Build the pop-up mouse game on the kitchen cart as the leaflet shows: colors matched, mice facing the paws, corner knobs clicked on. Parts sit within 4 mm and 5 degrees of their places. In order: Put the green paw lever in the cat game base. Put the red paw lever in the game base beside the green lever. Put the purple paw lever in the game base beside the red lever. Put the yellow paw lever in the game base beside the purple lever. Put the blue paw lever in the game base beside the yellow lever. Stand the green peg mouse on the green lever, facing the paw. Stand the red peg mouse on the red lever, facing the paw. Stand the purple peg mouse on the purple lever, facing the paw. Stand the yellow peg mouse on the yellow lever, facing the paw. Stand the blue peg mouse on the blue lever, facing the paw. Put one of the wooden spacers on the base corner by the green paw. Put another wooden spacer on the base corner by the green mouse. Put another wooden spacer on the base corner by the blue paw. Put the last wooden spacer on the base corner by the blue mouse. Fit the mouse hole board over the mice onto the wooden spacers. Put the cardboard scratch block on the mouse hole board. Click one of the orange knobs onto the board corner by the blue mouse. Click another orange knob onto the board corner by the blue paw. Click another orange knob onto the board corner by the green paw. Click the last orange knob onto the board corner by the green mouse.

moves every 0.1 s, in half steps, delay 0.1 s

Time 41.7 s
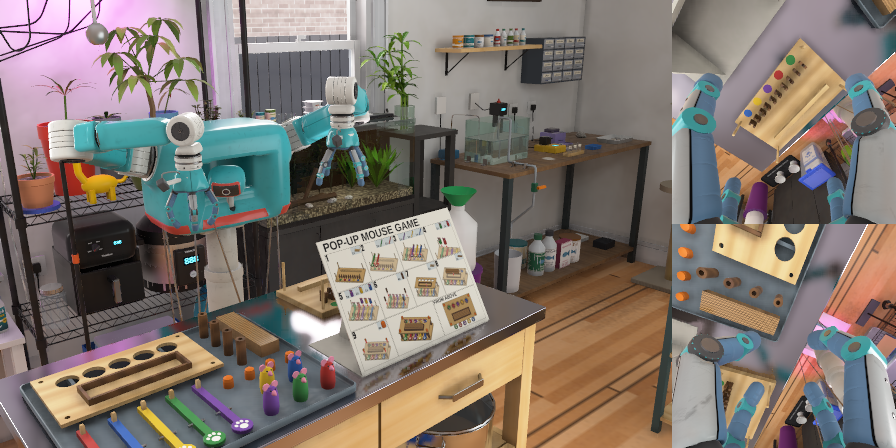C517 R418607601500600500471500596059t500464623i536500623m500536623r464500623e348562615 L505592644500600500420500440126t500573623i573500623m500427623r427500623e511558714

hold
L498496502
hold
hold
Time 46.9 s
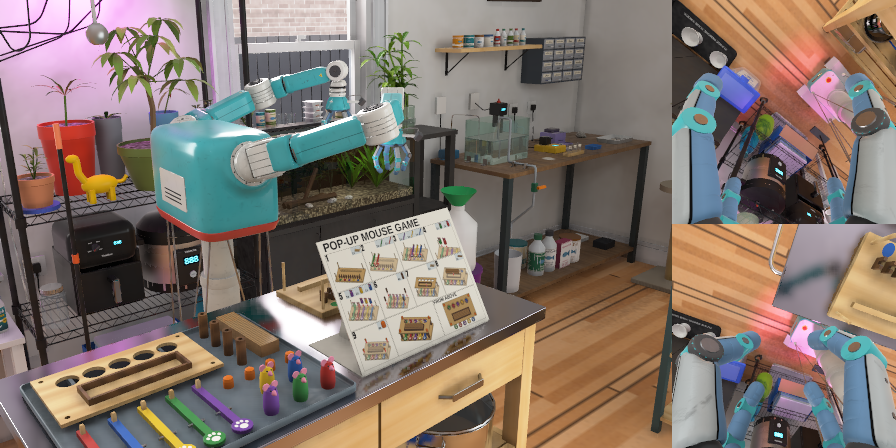C517 R541606739500600501404500471059t500464623i536500623m500536623r464500623e529562670 L497591825500600501560500420126t500573623i573500623m500427623r427500623e428558833

hold
hold
R500496488 B495501491
B484499504
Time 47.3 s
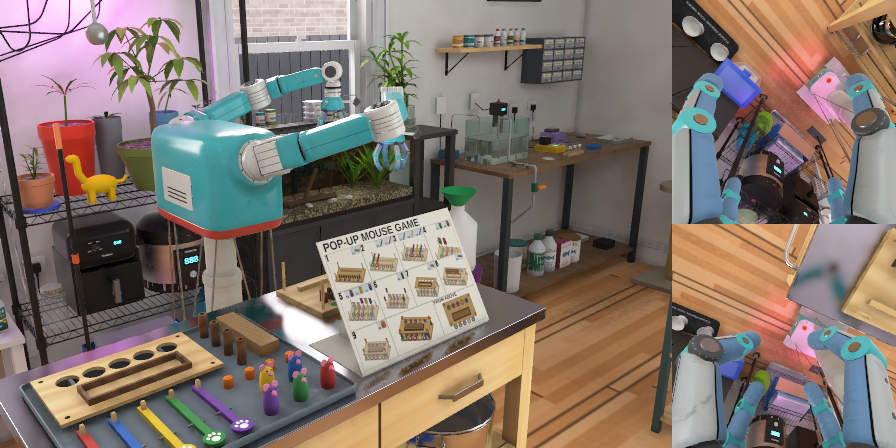C517 R543607743499600500405499470059t500464623i536500623m500536623r464500623e530562672 L498592827500600500561500421126t500573623i573500623m500427623r427500623e427558833

L486490512 B472497514
B463501486
B454497511
B446497509
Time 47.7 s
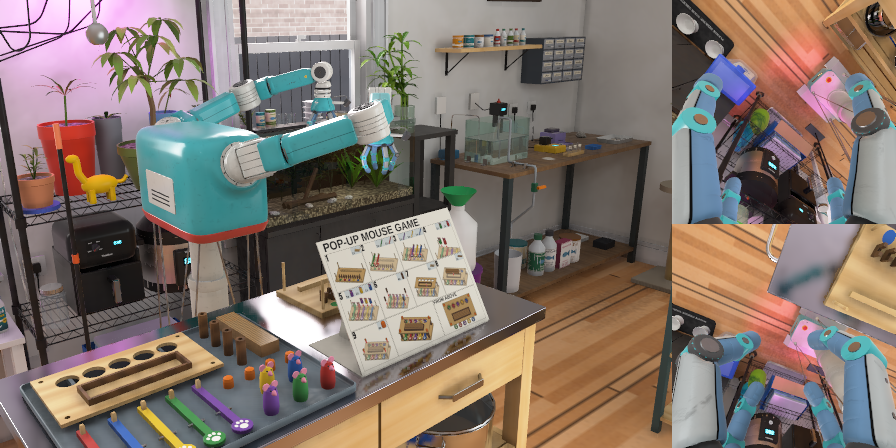C517 R530607734499600500405499468059t500464623i536500623m500536623r464500623e518562664 L484592819500600500562500422126t500573623i573500623m500427623r427500623e413558823

B441498504
B440498502
B443498501
B450498500
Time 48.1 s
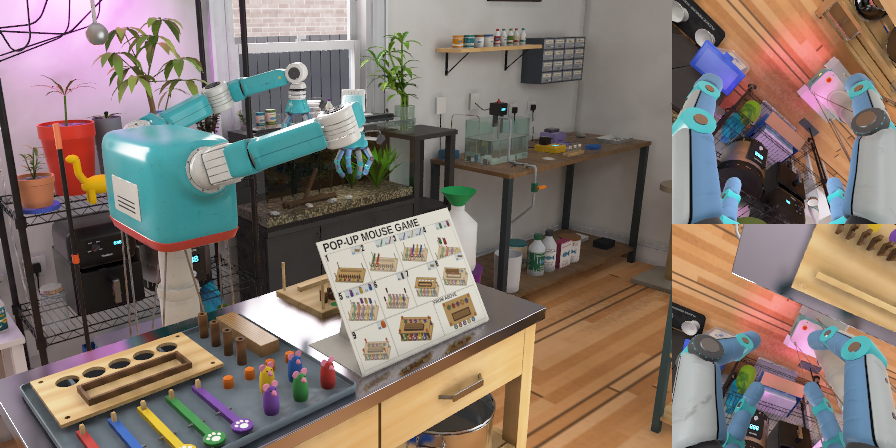C517 R509606718500600500405500468059t500464623i536500623m500536623r464500623e498562648 L462591803500600500563500422126t500573623i573500623m500427623r427500623e392558807

B460498499
B472498498
B485498498
hold
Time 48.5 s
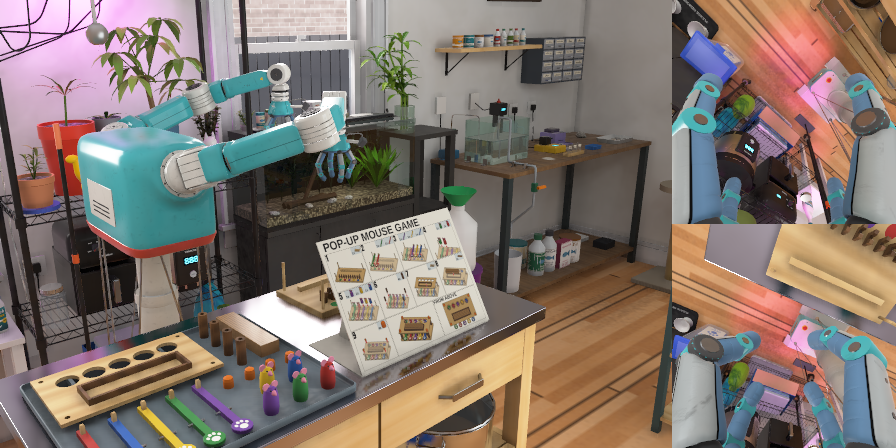C517 R499606711500600500406500467059t500464623i536500623m500536623r464500623e489562640 L452591795501600500563500422126t500573623i573500623m500427623r427500623e382558800

hold
R500498502
hold
hold
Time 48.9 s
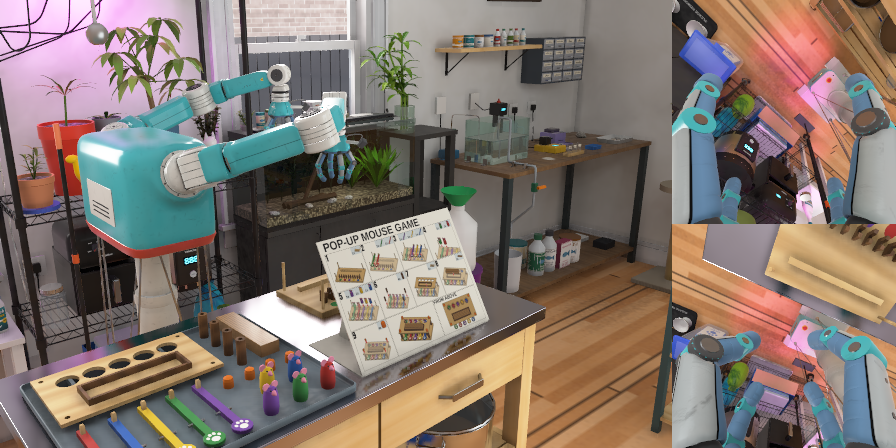C517 R499607711499600500405499467059t500464623i536500623m500536623r464500623e488562640 L452591796500600500563500422126t500573623i573500623m500427623r427500623e382558799

hold
hold
hold
hold
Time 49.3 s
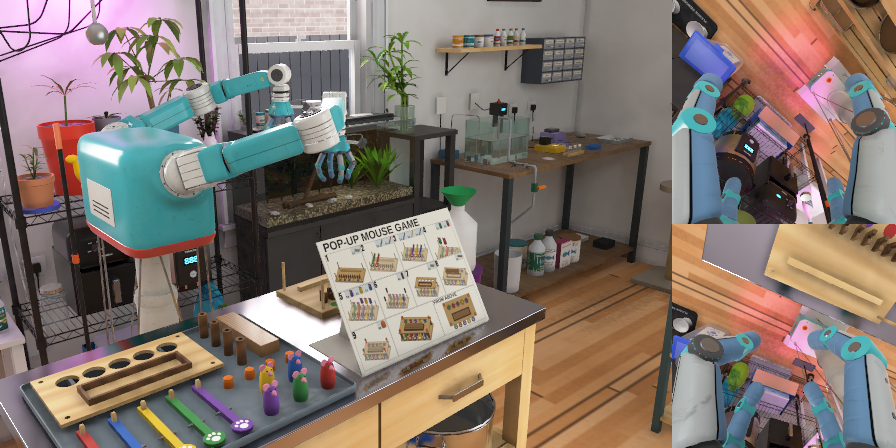C517 R499607711499600500405499468059t500464623i536500623m500536623r464500623e488562640 L453591795500600500563500422126t500573623i573500623m500427623r427500623e383558799

B500500500
B500500496
B500500485
B499500471
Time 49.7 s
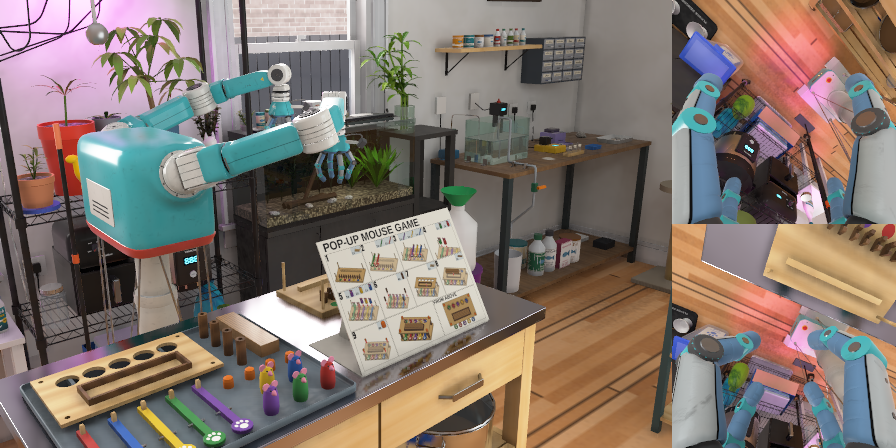C517 R499607709499600500405499469059t500464623i536500623m500536623r464500623e487562638 L454591794500600500561500421126t500573623i573500623m500427623r427500623e385558799

R497496494 L499496494 B499499459
B499497449
R500498498 B499496440
R502500500 L502500500 B499494432
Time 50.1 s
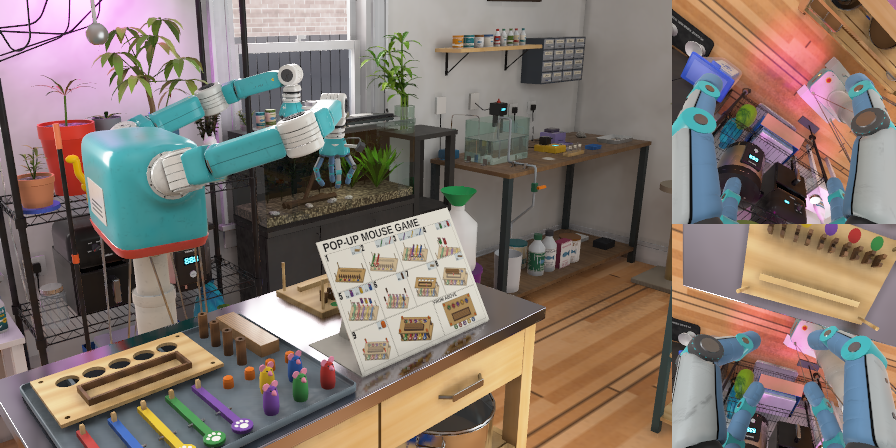C517 R499606689500600500401500484059t500464623i536500623m500536623r464500623e476562621 L467591780500600500549500413126t500573623i573500623m500427623r427500623e399558796

B499492428
L498496496 B499489429
R498496498 B499486432
B499483435
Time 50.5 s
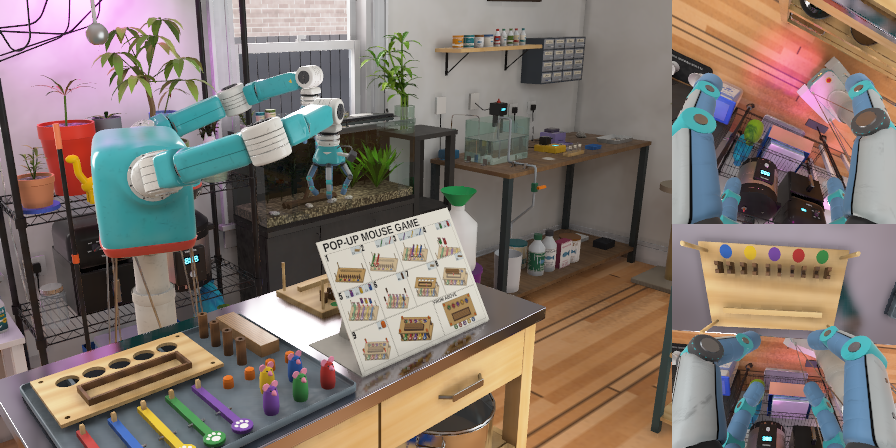C517 R494606665500600500400500503059t500464623i536500623m500536623r464500623e462562605 L481591760500600500531500405126t500573623i573500623m500427623r427500623e415558790

B500481441
B502479447
B503477460
R503500501 B503475479
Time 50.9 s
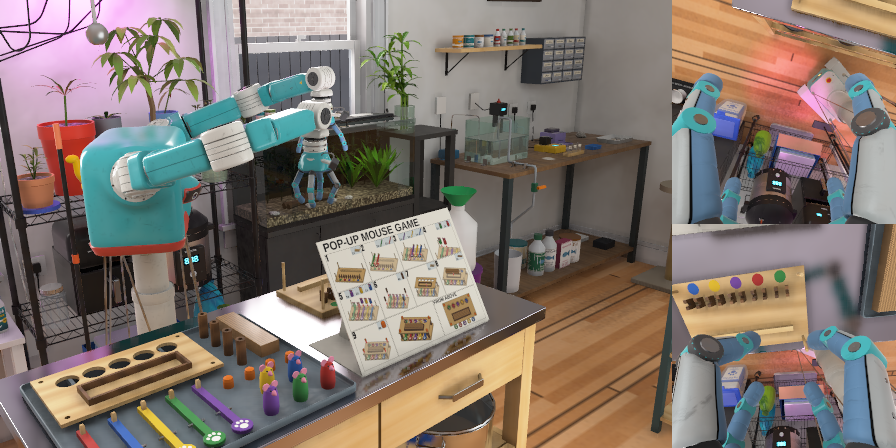C517 R486606642500600501402500521059t500464623i536500623m500536623r464500623e440562588 L490591739500600500514500401126t500573623i573500623m500427623r427500623e432558779

R500498506 B503474492
L495496504
hold
hold
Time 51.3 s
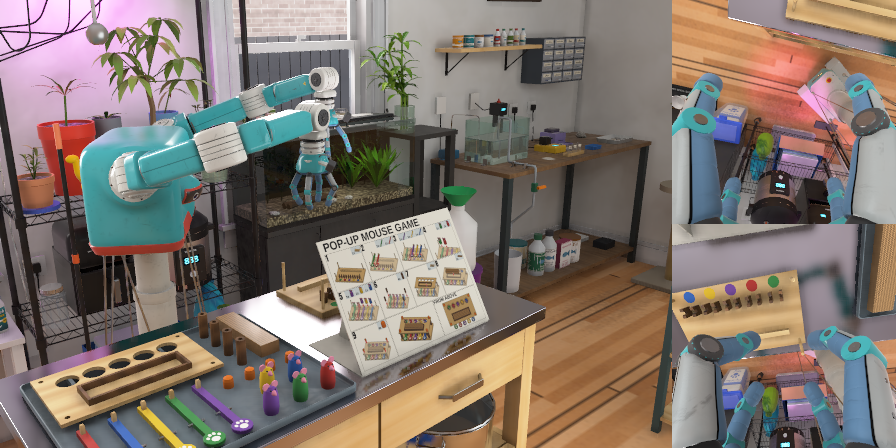C517 R485606641500600500403500523059t500464623i536500623m500536623r464500623e439562587 L491591738500600500512500401126t500573623i573500623m500427623r427500623e434558778

hold
R501498502
hold
L496496500
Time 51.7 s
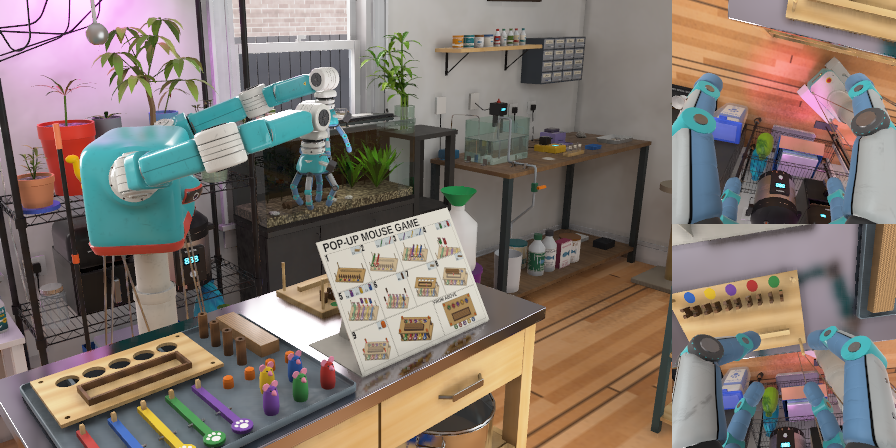C517 R486607642500600500403499522059t500464623i536500623m500536623r464500623e439562587 L491591738500600500512500401126t500573623i573500623m500427623r427500623e434558778

hold
hold
R481506478 B500500500
R464516453500498500500
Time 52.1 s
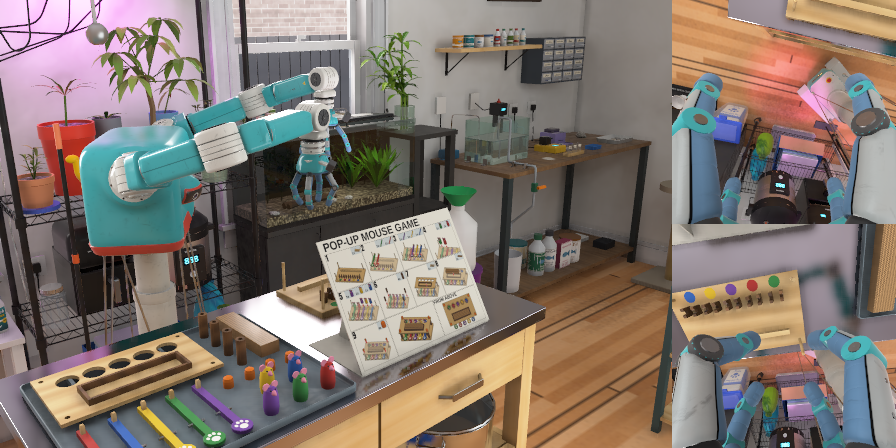C517 R485607640499600500402499522059t500464623i536500623m500536623r464500623e438562585 L491592739500600500513500401126t500573623i573500623m500427623r427500623e433558778

R445524430
R438528424500498500500
R439532422500496500500
R441532421
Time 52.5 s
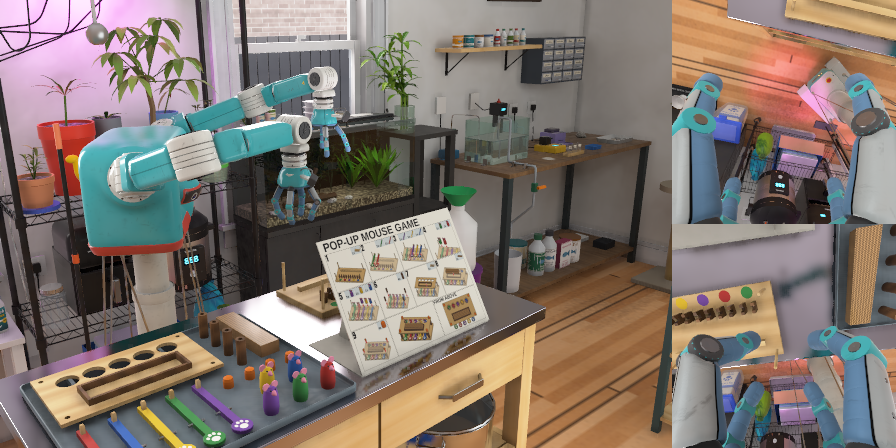C517 R472614624500600500402500520059t500464623i536500623m500536623r464500623e424564570 L491591738500600500512500401126t500573623i573500623m500427623r427500623e433558778

R438530418500496500500
R436530419501496502500
R440530419501496502500
R445530415498496501500
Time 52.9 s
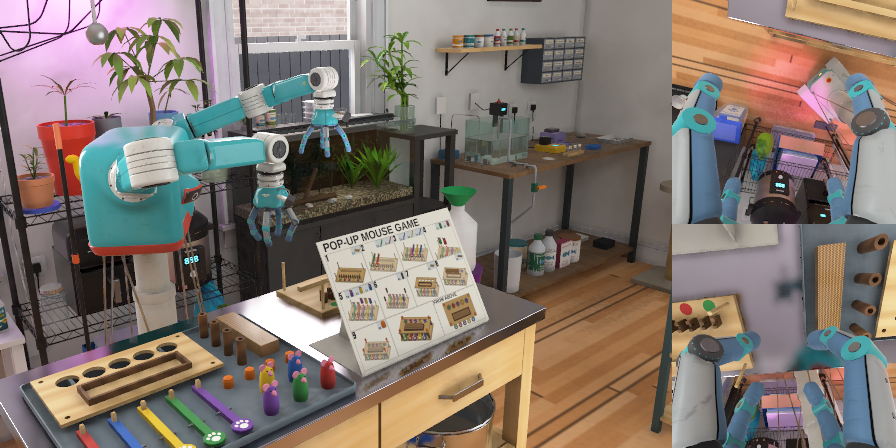C517 R460622606500600501402500518059t500464623i536500623m500536623r464500623e404565560 L491591738500600500512500401126t500573623i573500623m500427623r427500623e434558778

R450530413498494501500
R456530410500494500500
R461530406500496500500
R466530403500496500500
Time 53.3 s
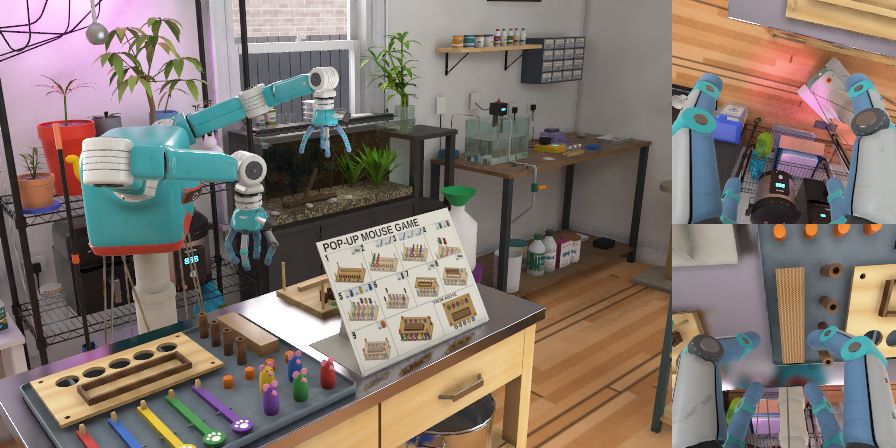C517 R450629586500600500401500514059t500464623i536500623m500536623r464500623e386562556 L491591738500600500512500401126t500573623i573500623m500427623r427500623e434558778

R469530404500496500500
R468530403500496500500e452496501
R466528403498496501500e459500501
R467528405497496499500
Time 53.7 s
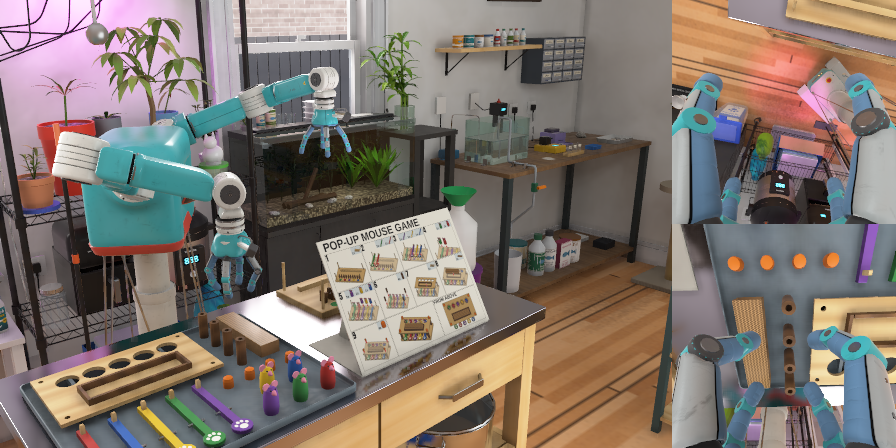C517 R443636564500600500401499511059t500464623i536500623m500536623r464500623e375561556 L491591738500600500512500401126t500573623i573500623m500427623r427500623e434558778

R469530404
R469530404500498500500
R469530404
R466530403500498500500
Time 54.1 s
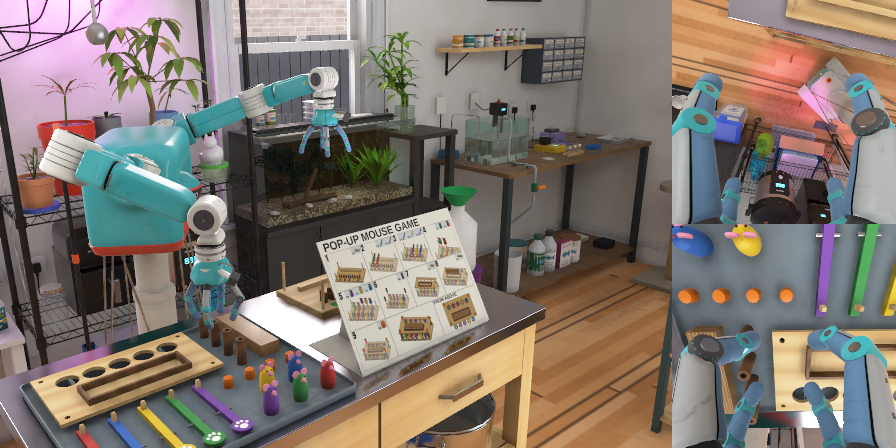C517 R436643543500600500400500509059t500464623i536500623m500536623r464500623e372561557 L491591738500600500512500401126t500573623i573500623m500427623r427500623e434558778

R467532405
R468538407
R472552416
R476564430
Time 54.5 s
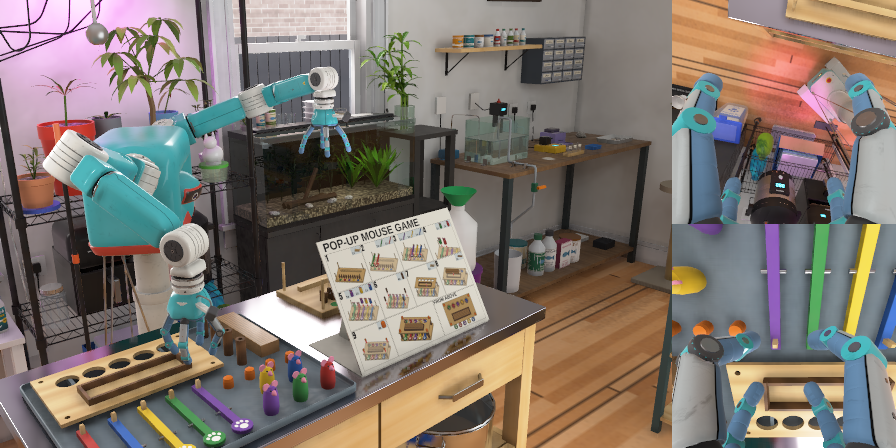C517 R430653523500600501400500509059t500464623i536500623m500536623r464500623e377563556 L491591738500600500512500401126t500573623i573500623m500427623r427500623e434558778

R483564457
R491558480
R496536495498500501500
hold
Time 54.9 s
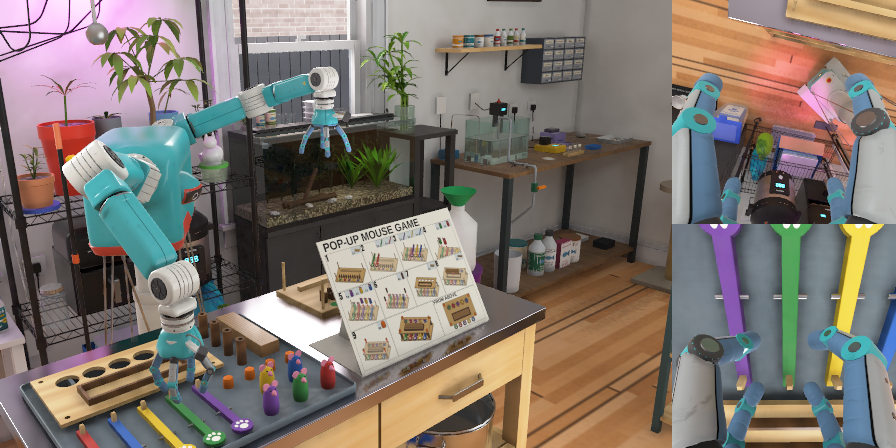C517 R428665517500600500400500509059t500464623i536500623m500536623r464500623e385567554 L491591738500600500512500401126t500573623i573500623m500427623r427500623e434558778

hold
hold
hold
hold
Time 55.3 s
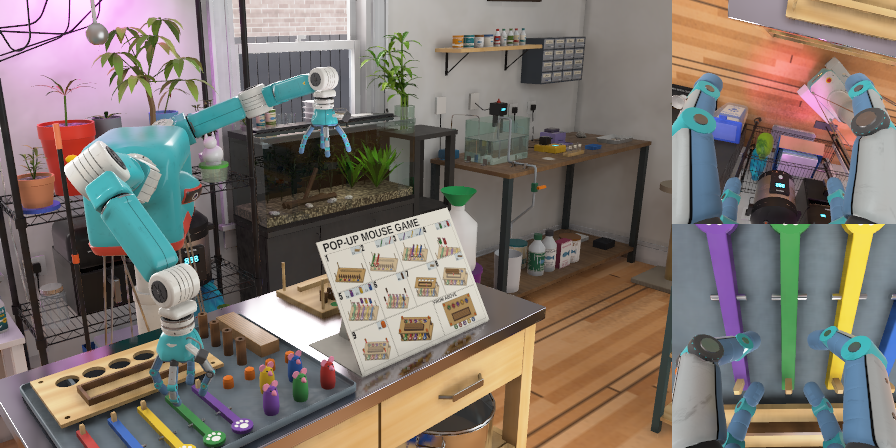C517 R428665517500600500400500508059t500464623i536500623m500536623r464500623e385567554 L491591738500600500512500401126t500573623i573500623m500427623r427500623e434558778

R500498500
R501498502
hold
hold
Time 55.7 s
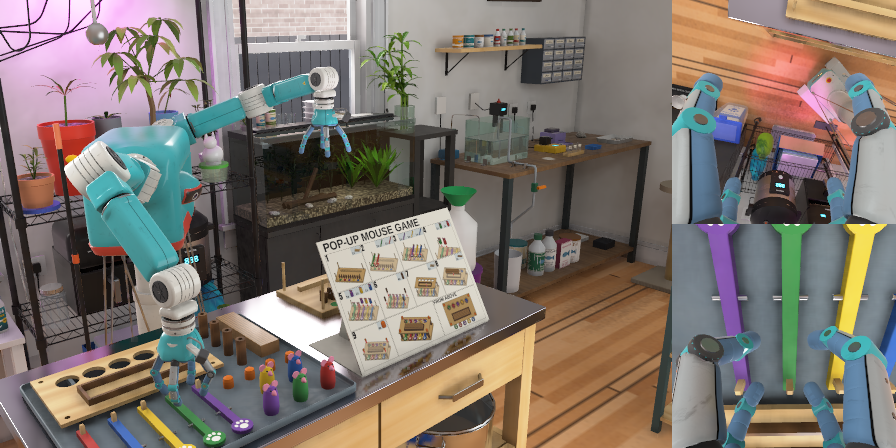C517 R428665517500600500400500508059t500464623i536500623m500536623r464500623e385567554 L491591738500600500512500401126t500573623i573500623m500427623r427500623e434558778

hold
R499504492t500504500i495500500m500495500r505500500
R499508483
R500514485t500504500i495500500m500495500r505500500
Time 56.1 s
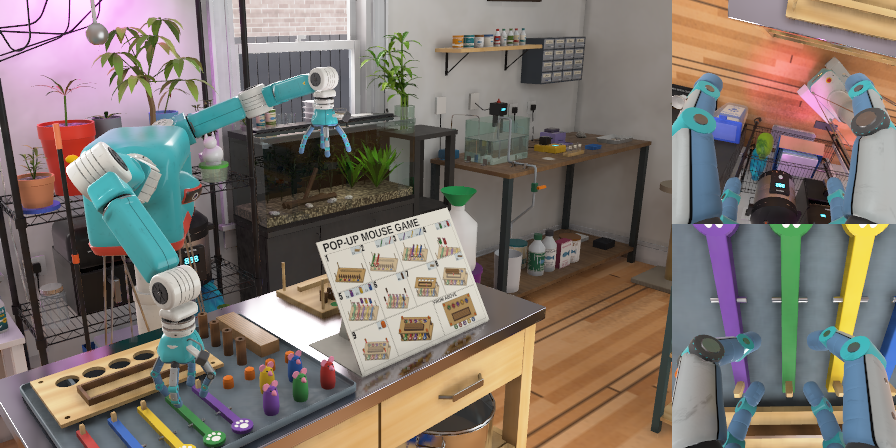C517 R428666515500600500400500509053t500467623i533500623m500533623r467500623e387568554 L491591738500600500512500401126t500573623i573500623m500427623r427500623e434558778

R499520492t500504500i495500500m500495500r505500500
R497522499t500504500i495500500m500495500r505500500
R498522501t500504500i495500500m500495500r505500500
R497522499t500504500i495500500m500495500r505500500
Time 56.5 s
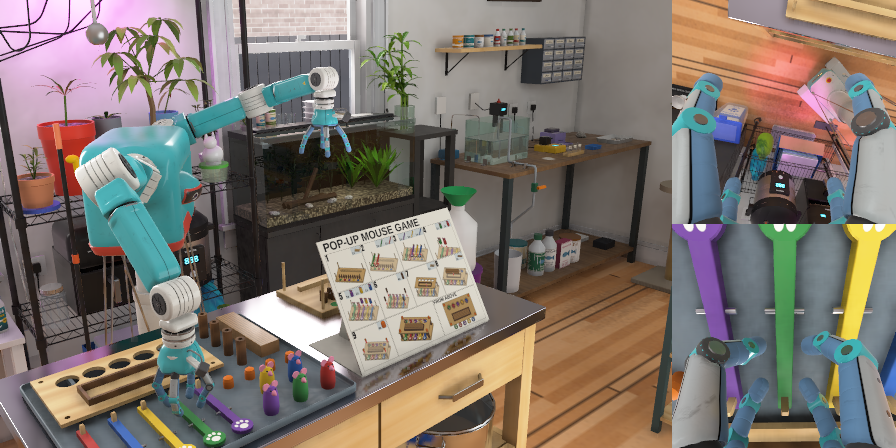C517 R428672515500600500400500508043t500472623i528500623m500528623r472500623e390571554 L491591738500600500512500401126t500573623i573500623m500427623r427500623e434558778

R497520499t500504500i495500500m500495500r505500500
R498512501t500504500i495500500m500495500r505500500
Rt500504500i495500500m500495500r505500500
Rt500504500i495500500m500495500r505500500
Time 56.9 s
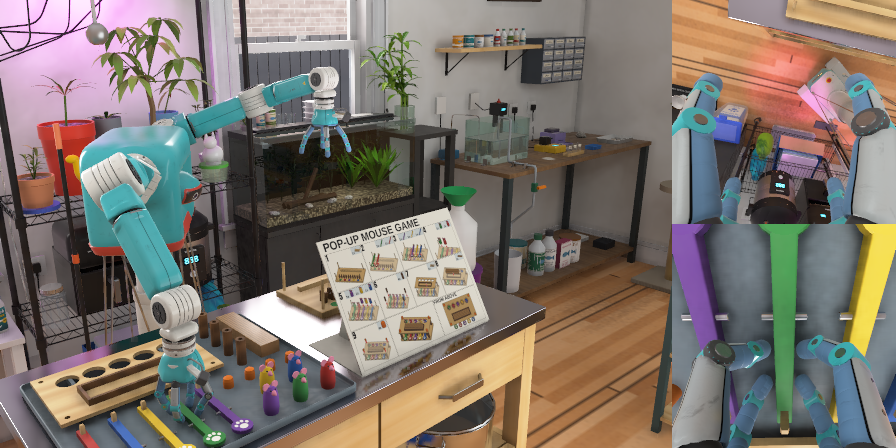C517 R428675515500600500400500508033t500476623i522500623m500522623r477500623e392573554 L491591738500600500512500401126t500573623i573500623m500427623r427500623e434558778

Rt500504500i495500500m500495500r505500500
R499498498t500504501i495500500m500495500r506500500
Rt500504501i494500500m500495500
Rt500499500i499500500m500499500
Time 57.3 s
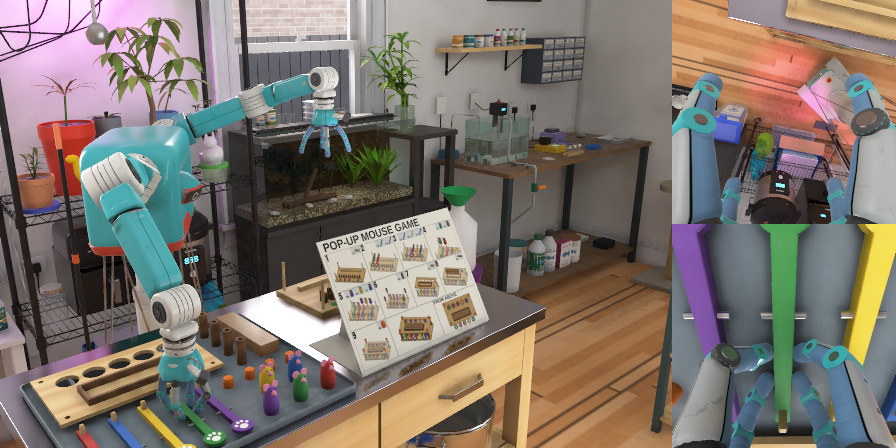C517 R428674515500600500400500508025t500480624i518500624m500518624r479500624e392573554 L491591738500600500512500401126t500573623i573500623m500427623r427500623e434558778

Rt500505497i492500496m500492496r509500496
Rt500510495i485500492m500485492r517500492
Rt500515492i480500488m500480488r521500488
Ri481500490m500481490
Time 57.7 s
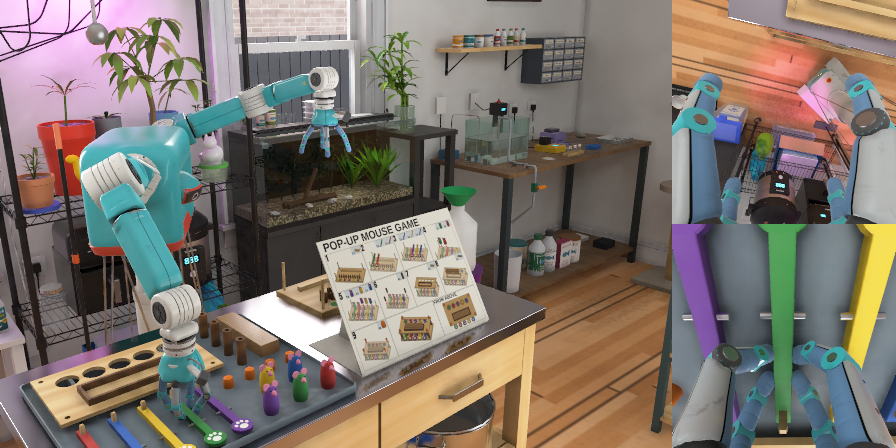C517 R428675514500600500400500508021t500482623i516500622m500516622r482500623e392573554 L491591738500600500512500401126t500573623i573500623m500427623r427500623e434558778

R498496501t500513494r519500490
R498492501t500512494
R500482500
R500460500
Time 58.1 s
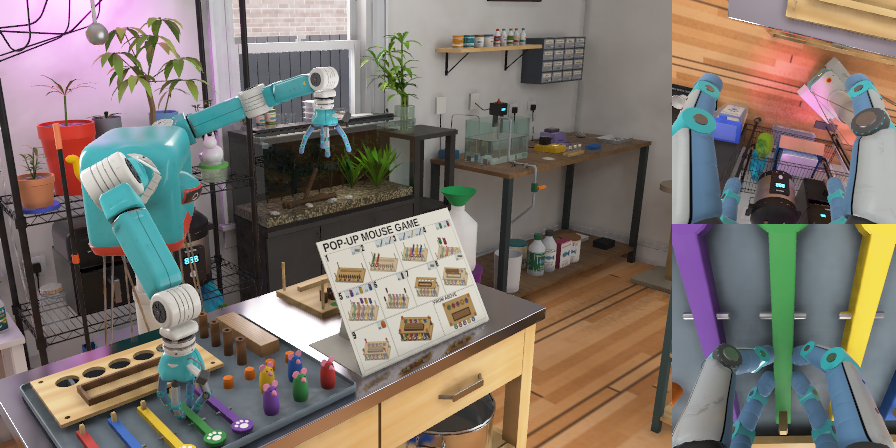C517 R428673515500600500400500508020t500482622i516500622m500516622r482500623e391572554 L491591738500600500512500401126t500573623i573500623m500427623r427500623e434558778

R500436500
R498414501
R500402504
R506408528
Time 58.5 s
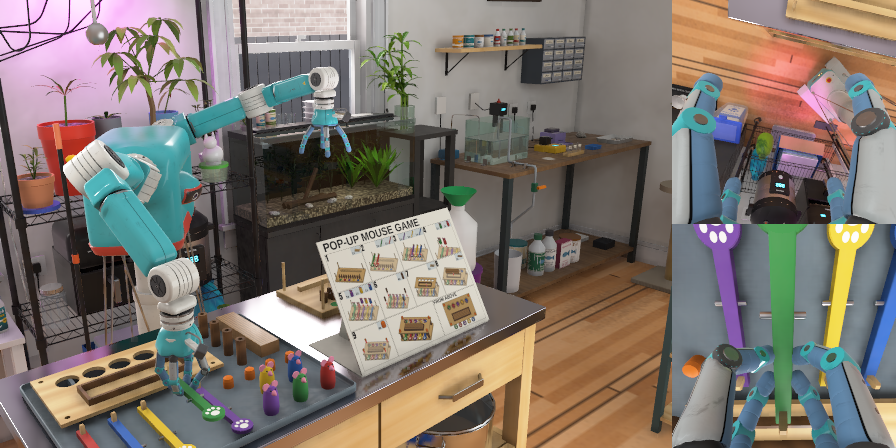C517 R428656515500600500400500508020t500482622i516500622m500516622r482500623e381565555 L491591738500600500512500401126t500573623i573500623m500427623r427500623e434558778

R511424554
R517450578e456482509
R520474594500498500500e469492505
R523490601
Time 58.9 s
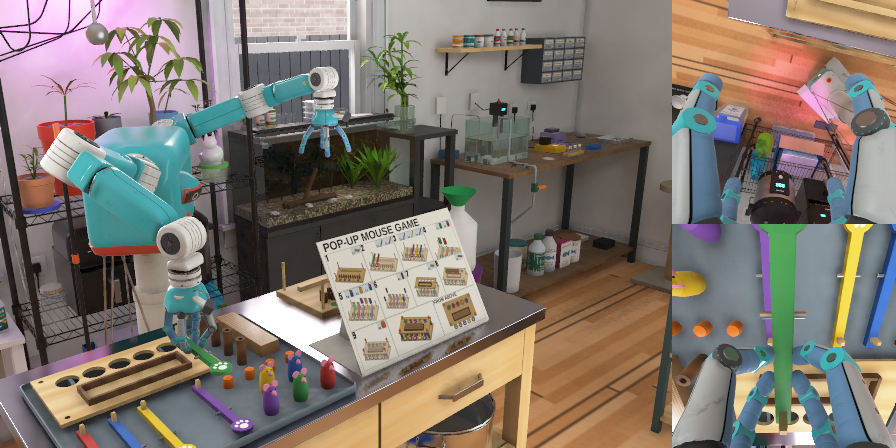C517 R431645531500600499400500508020t500482622i516500622m500516622r482500623e371561557 L491591738500600500512500401126t500573623i573500623m500427623r427500623e434558778

R522496604502500499500
R519498603
R520498600
R521498602502498499500
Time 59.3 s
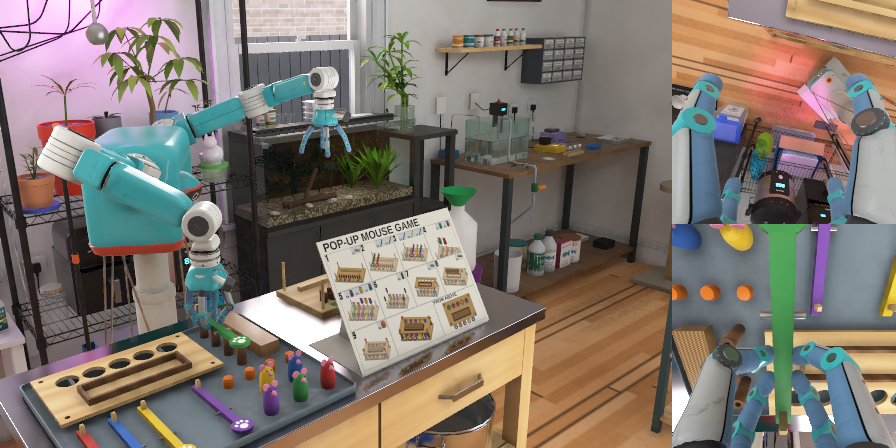C517 R436645554500600500400500508020t500482622i516500622m500516622r482500623e372559557 L491591738500600500512500401126t500573623i573500623m500427623r427500623e434558778

R521498602
R521498602
R519498603
R519496603
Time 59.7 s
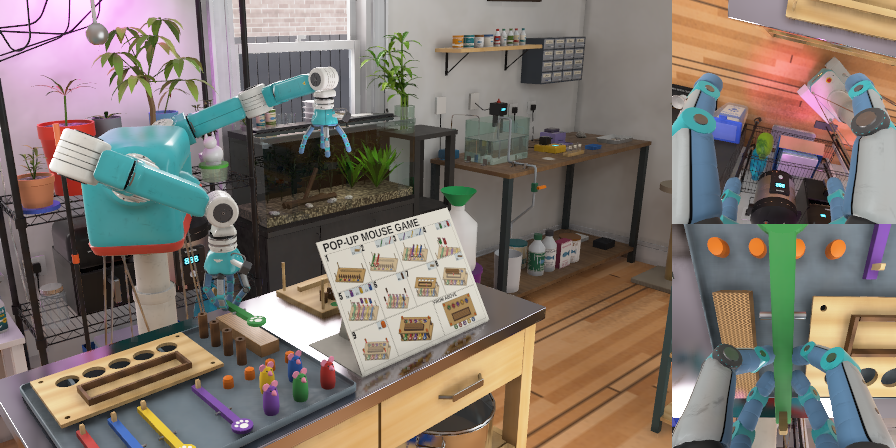C517 R441645576500600500400500507020t500482622i516500622m500516622r482500623e379561556 L491591738500600500512500401126t500573623i573500623m500427623r427500623e434558778

R521496602
R520498600
R522498600502498499500
R528498599
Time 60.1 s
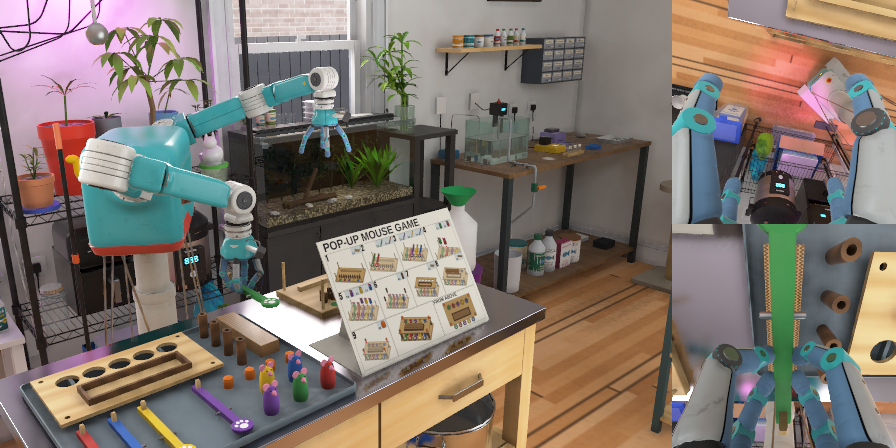C517 R446645599500600500400500506020t500482622i516500622m500516622r482500623e394566556 L491591738500600500512500401126t500573623i573500623m500427623r427500623e434558778

R536498596e597524523
R548498590
R559496585
R564498581
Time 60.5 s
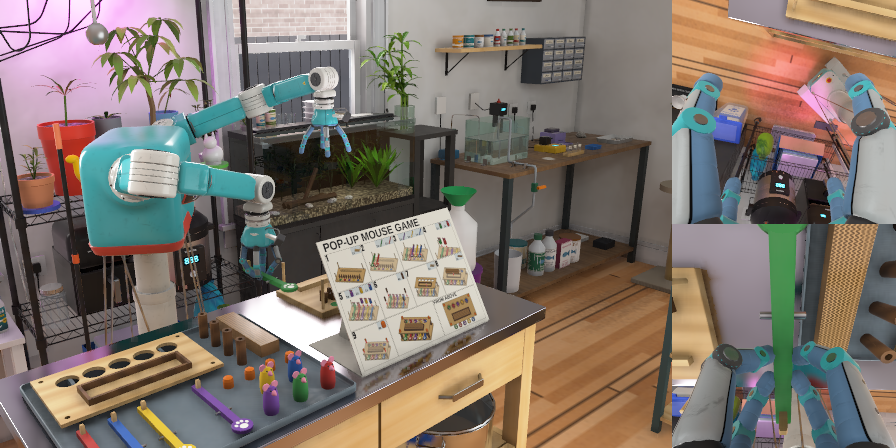C517 R457645619500600500400500506020t500482622i516500622m500516622r482500623e416572563 L491591738500600500512500401126t500573623i573500623m500427623r427500623e434558778

R567498578
R568498575
R568500575
R570506574
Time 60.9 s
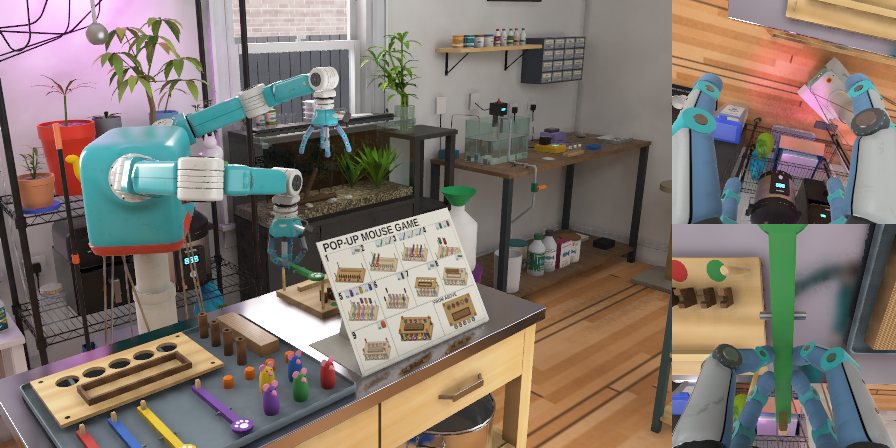C517 R473645636500600500400500506020t500482622i516500622m500516622r482500623e435577576 L491591738500600500512500401126t500573623i573500623m500427623r427500623e434558778

R566516571
R552540558
R536562541
R518562521e520532531
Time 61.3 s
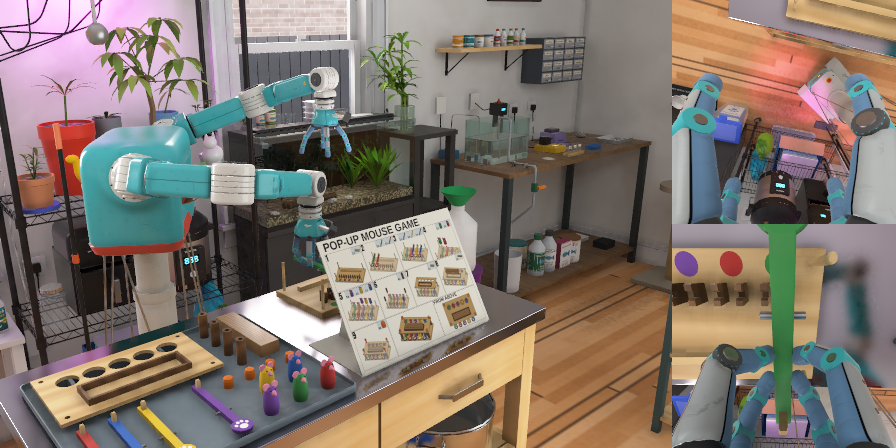C517 R485654649499600500400499506020t500482622i516500622m500516622r482500623e446585590 L491591738500600500512500401126t500573623i573500623m500427623r427500623e434558778

R504548505
R497526499
hold
hold
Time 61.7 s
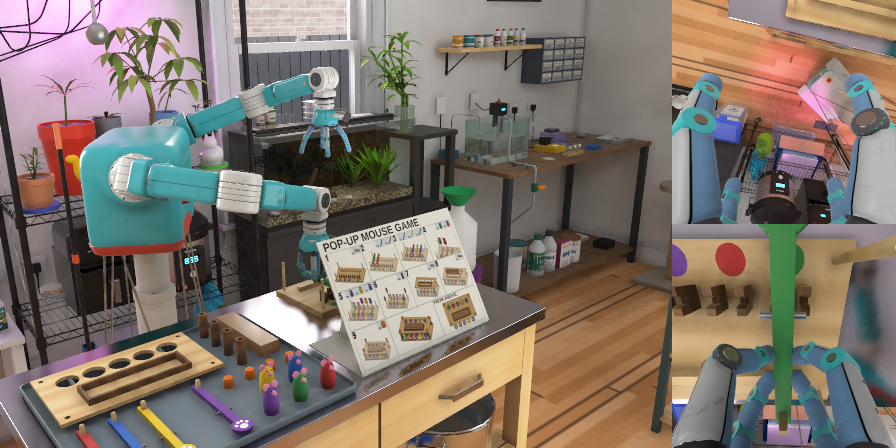C517 R486661650500600500400500506020t500482622i516500622m500516622r482500623e447588592 L491591738500600500512500401126t500573623i573500623m500427623r427500623e434558778

hold
hold
hold
R497496497
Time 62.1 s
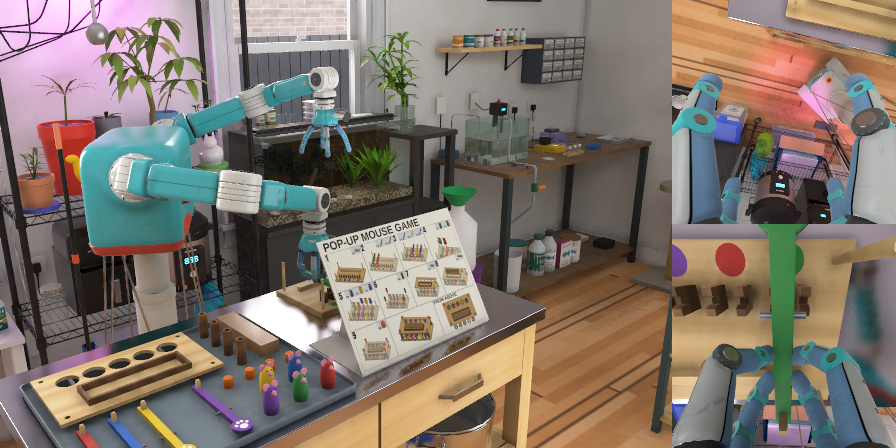C517 R486661650500600500400500506020t500482622i516500622m500516622r482500623e447588592 L491591738500600500512500401126t500573623i573500623m500427623r427500623e434558778

hold
R497496499
hold
hold
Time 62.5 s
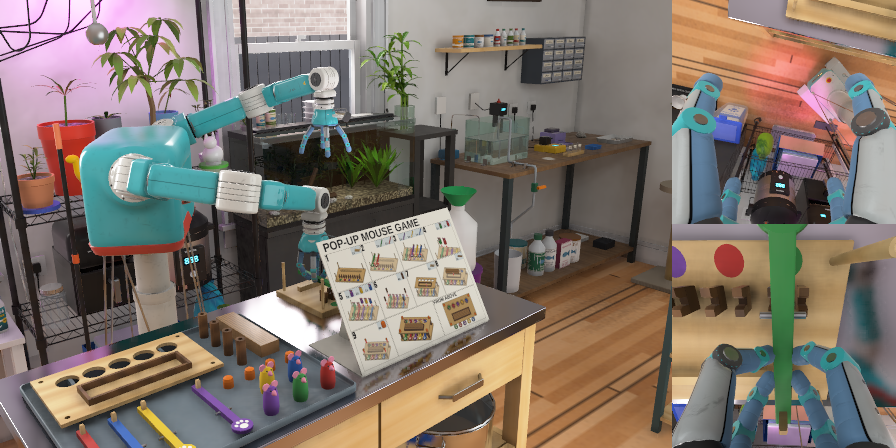C517 R486661649500600500400500506020t500482622i516500622m500516622r482500623e447588591 L491591738500600500512500401126t500573623i573500623m500427623r427500623e434558778

R499500494i482499491m500482491r518499491
R499504487499498498500i482499491r518499491
R498510490i482499491r518499491
R498512496i482499490r518499490
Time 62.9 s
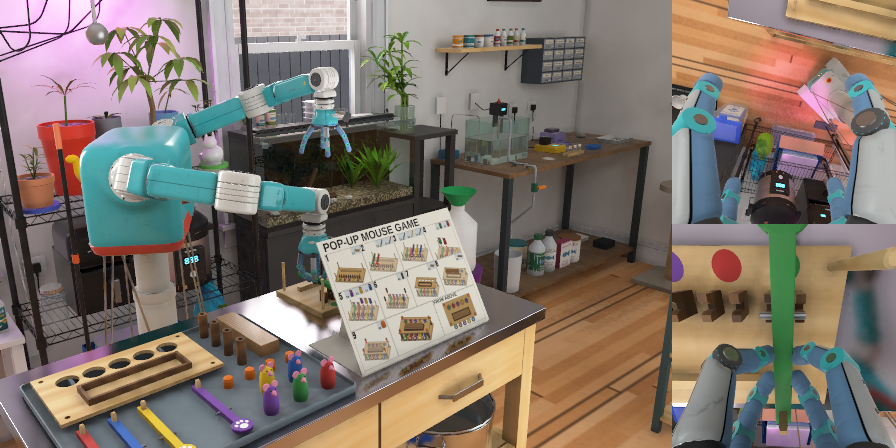C517 R486662648501600500400501505020t500482622i516500623m500516623r482500623e446588591 L491591738500600500512500401126t500573623i573500623m500427623r427500623e434558778

R498510501i482499490r518499490
R498510501i482499490r518499490
R497514499i482499490r518499490
R497516499i483499490r518499491
